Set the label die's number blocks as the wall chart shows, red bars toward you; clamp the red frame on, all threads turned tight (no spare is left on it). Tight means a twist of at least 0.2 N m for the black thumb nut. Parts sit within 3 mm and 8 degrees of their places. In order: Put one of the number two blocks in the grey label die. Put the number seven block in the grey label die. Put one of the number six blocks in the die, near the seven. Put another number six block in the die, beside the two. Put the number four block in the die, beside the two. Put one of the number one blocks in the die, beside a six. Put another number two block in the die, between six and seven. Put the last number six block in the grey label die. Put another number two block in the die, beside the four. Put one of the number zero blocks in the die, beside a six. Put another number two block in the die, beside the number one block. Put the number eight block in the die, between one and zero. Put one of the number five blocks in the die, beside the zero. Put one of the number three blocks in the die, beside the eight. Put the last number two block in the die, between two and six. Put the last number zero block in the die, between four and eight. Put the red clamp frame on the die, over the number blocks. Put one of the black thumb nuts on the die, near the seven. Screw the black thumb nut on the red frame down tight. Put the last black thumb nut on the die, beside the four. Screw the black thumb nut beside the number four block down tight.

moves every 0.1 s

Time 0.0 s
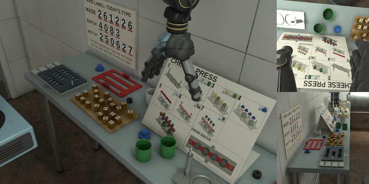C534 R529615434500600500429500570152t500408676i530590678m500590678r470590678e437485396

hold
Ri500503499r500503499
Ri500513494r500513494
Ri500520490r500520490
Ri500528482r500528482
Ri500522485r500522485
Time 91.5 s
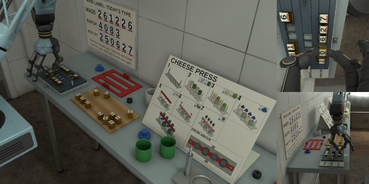C534 R393667546496600497427495432012t500481675i530595676m500516677r470596676e437518475

hold
hold
hold
R500504500
R500509499
R500512499
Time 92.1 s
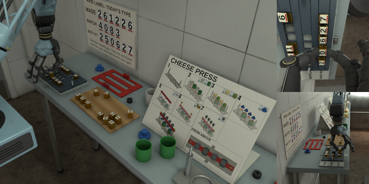C534 R393669545496600497427495432012t500481675i530595676m500516677r470596676e437519476

R500511499
R500509500
R500507500
hold
hold
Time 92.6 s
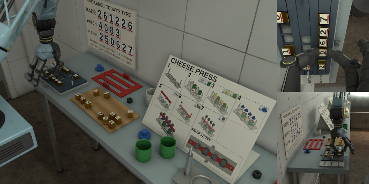C534 R393673545496600497427495432012t500481675i530595676m500516677r470596676e437521478

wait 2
R500500500t500519492m500472487
Rt500506498m500490497
Rt500499500m500500501
Rm500500499
Rt500499500m500500499
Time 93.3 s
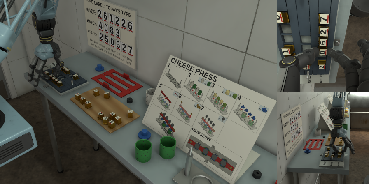C534 R393673545496600497427495432016t500479675i530595676m500519678r470596676e437521478

Rm500500499
Rt500499499m500501499
hold
R501498500t500499499
R502488498
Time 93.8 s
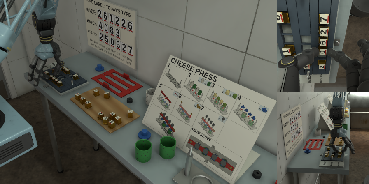C534 R393673545496600497427495432019t500478675i530595676m500520677r470596676e437521478

R504477495500501500500
R512471486500502500500t500500501i500508496m500501501r500508496
R523472477499504500500t500499501i500517491r500516491
R534474467499505500500i500517490m500502501r500517490
R541477459500505500500t500499501i500516489r500516490
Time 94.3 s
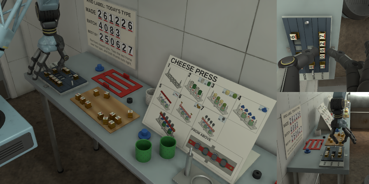C534 R404659534496600497423495436021t500477675i530610668m500521678r470611667e440510463

R545483455500504500500i500515489r500512491
R548489454499503500500r500510492
R548494454t500499500i500507494r500508494
R547497454i500502498e517489456
R547499452499501500500i500501499e515490457
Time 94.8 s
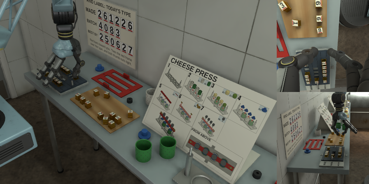C534 R428654510496600497421495439022t500476676i530621660m500522678r470625657e447499438

R547501451i500505496
R545501451499502500500
R544503451499503500500i500502498
R544507452500503500500
R543512453500502500500
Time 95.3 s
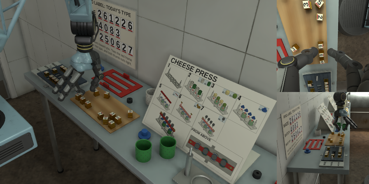C534 R449656487496600498419495442023t500476676i530625657m500522678r470624657e451495417

R538518459499502500500
R532522467
R521522479
R511518489
R504510496
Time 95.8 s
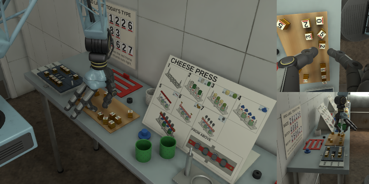C534 R464666472495600497418494443023t500476676i530624657m500522678r470624657e460500411

hold
R500500500
hold
R500501500
R499504500
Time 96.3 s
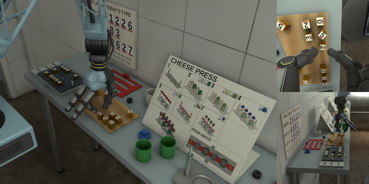C534 R464667471496600497418495443023t500476676i530624657m500522678r470624657e460500412

R499509500500499500500
R500514500
R500516500
R500514500
R500510500
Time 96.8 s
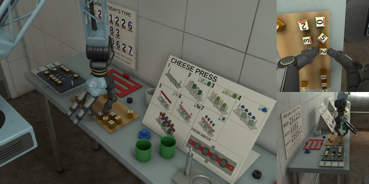C534 R464673471495600497418494442023t500476676i530624657m500522678r470624657e464504416

R500505500
R500502500
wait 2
Rt500501500m500499500
Rt500505500m500496500
hold
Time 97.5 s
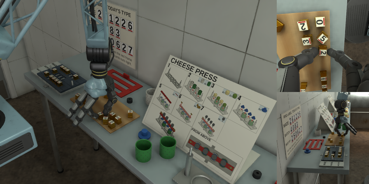C534 R464675471496600497418495442019t500478676i530624657m500520678r470624657e464504418

Rt500505500m500496500
Rt500501500m500499500
Rt500509496i500497502m500485494r500498501
Rt500519492i500493506m500471486r500495504
Rt500525488i500493506m500463480r500492507
R500498500i500492506r500492506
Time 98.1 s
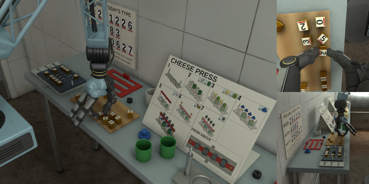C534 R464675471496600497418495442013t500481675i530620661m500517677r470618663e464504418

R499488500500501500500i500492506m500464480r500494504
R499477501500504500500i500492506r500495504
R497474505500513500500i500492505r500493504
R495477510500523500500t500524489i500492505r500493505
R492483515500531500500i500492505r500495503
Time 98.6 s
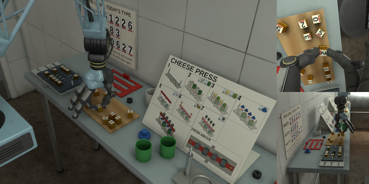C534 R462665474495600498409495458012t500481675i530607670m500517677r470607671e457498414

R490486517500536500500i500492505r500496502
R488489521500538500500i500493504r500501499
R485489525500538500500
R480488530500538500500
R476487534500537500500
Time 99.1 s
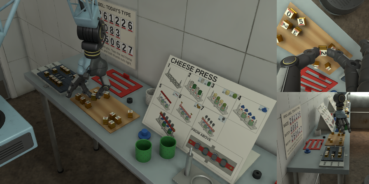C534 R456659484495600501402495518012t500481675i530599675m500517677r470602674e445493423

R474487537500534500500
R473488539500532500500
R474489540500531500500
R474491540500530500500
R474493540501529500500
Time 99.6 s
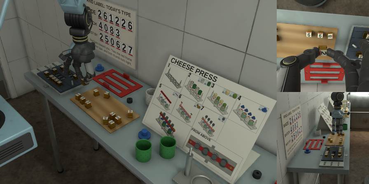C534 R442653506497600503434495575012t500481675i530598675m500517677r470602674e432491436

R475496539501528500500
R475498538500528500500
R476500538500528500500
R477501539501529500500
R477503539501530500500
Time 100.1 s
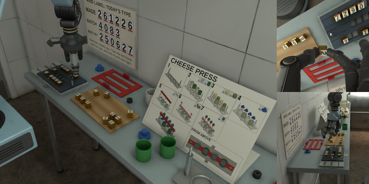C534 R429652527499600505480495598012t500481675i530598675m500517677r470602674e421493450

R477506540501532500500
R477508541500533500500
R478511540500535499500
R480515538501536499500
R484518533501535499500
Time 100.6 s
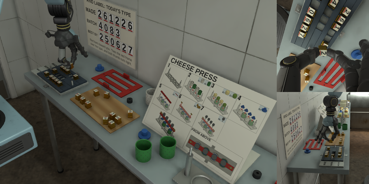C534 R418657548502600504540495591012t500481675i530598675m500517677r470603674e408501468

R489520526501532500500
R493520517501524500500
R496519510501515499500
R499513504501507499500
R500506502
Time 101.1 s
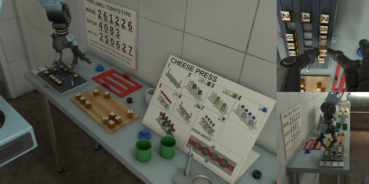C534 R414667556504600503572495570012t500481675i530598675m500517677r470603674e400509480

hold
hold
R499504499500501500500
R499509499500502500500
R499512499
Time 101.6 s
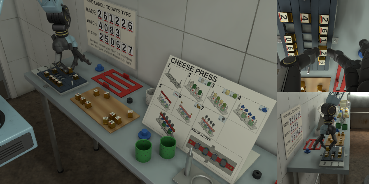C534 R414669556504600504573494569012t500481675i530598675m500517677r470603674e400510481

R500511500
R501508500
R500505500
R500503499
hold
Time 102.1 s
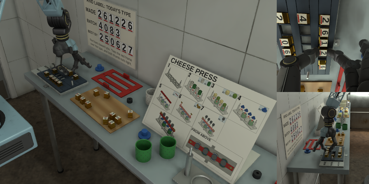C534 R414673556504600504573494568012t500482675i530598675m500517677r470603674e400513483

hold
hold
Rt500512495m500481492r500503498
Rt500501500m500499500r500501500
Rt500499500m500501500
hold
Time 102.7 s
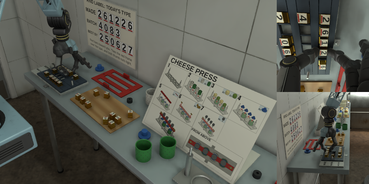C534 R414673556504600504573494568016t500480675i530598675m500520678r470602674e400513483

Rt500499499
Rt500499499i500502499m500500499
Rt500498500i500505497m500501500r500503498
Rt500498500m500501500
R500494500r500502499
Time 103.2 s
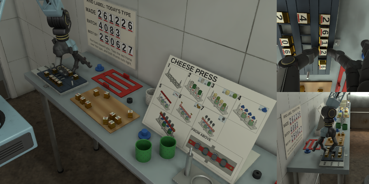C534 R414673556504600504573494568019t500478675i530602673m500520678r470605672e400512483

R501484498t500499500r500502499
R503476491i500504498r500504497
R507474481i500512492m500501500r500510493
R512477468500499500500t500499501i500516489r500512491
R517479456500498500500i500515489r500510493
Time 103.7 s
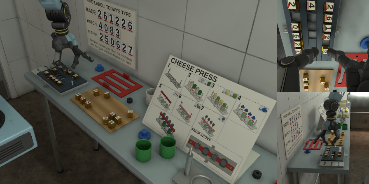C534 R416663549504600504572494569020t500477675i530613666m500521678r470612667e401504473

R521483447499496501500i500511492r500511491
R523489443499494501500t500499500i500506495m500501500r500509492
R524497443499493500500i500503497r500506495
R523505444499494500500r500504496
R521511449499495500500i500504496r500502498
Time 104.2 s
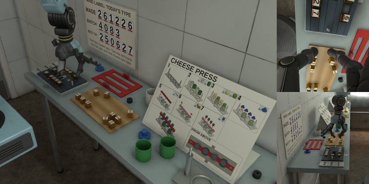C534 R429659517504600505565494576023t500476676i530620661m500522678r470624658e408493456

R519515457
R513516469499499500500i500505496r500503497
R507516482i500505496
R503513492
Ri500501499
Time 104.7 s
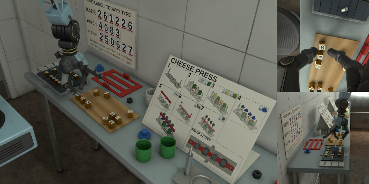C534 R434667506503600504563495577023t500476676i530624657m500522678r470622660e414494455

hold
hold
hold
R500505500500499500500
R500510500
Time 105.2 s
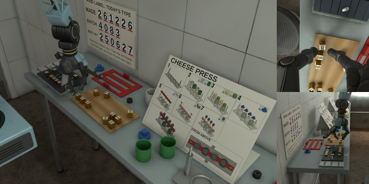C534 R434668506503600504563495578023t500476676i530623658m500522678r470622660e414494456

R500514500
R500515500
R500513500
R500510500
R500506500
